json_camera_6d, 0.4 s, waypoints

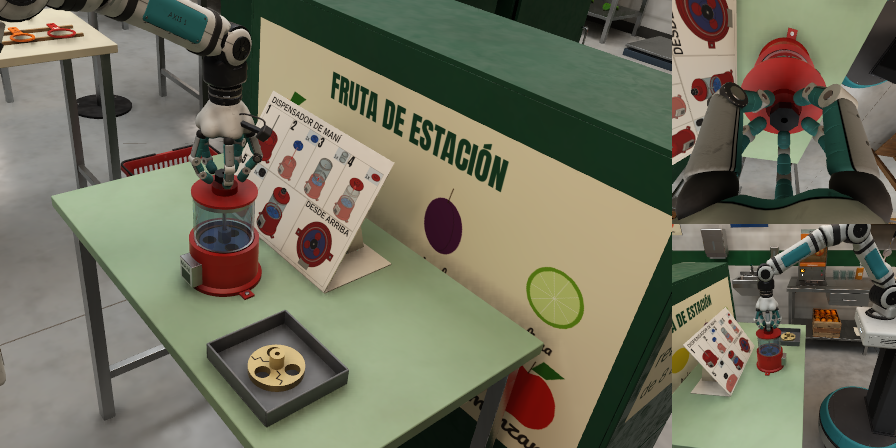R -211 -97 1245, -10 84 54, -99 -10 -2, 48, tips 0 -31 147, 31 -10 147, 18 26 146, -19 26 146, -30 -10 146. Camera 843, 9 -84 -54
{"arm": {"position": [-0.211, -0.097, 1.245], "rotation": [-0.033, 0.536, -0.843, -0.995, -0.099, -0.023], "gripper": 0.048, "thumb": [0.000, -0.031, 0.147], "index": [0.031, -0.010, 0.147], "middle": [0.018, 0.026, 0.146], "ring": [-0.019, 0.026, 0.146], "little": [-0.030, -0.010, 0.146]}}

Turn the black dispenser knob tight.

{"arm": {"position": [-0.212, -0.097, 1.245], "rotation": [0.651, 0.459, -0.604, -0.752, 0.288, -0.592], "gripper": 0.048, "thumb": [0.000, -0.032, 0.146], "index": [0.030, -0.010, 0.147], "middle": [0.019, 0.025, 0.146], "ring": [-0.019, 0.026, 0.146], "little": [-0.030, -0.010, 0.146]}}
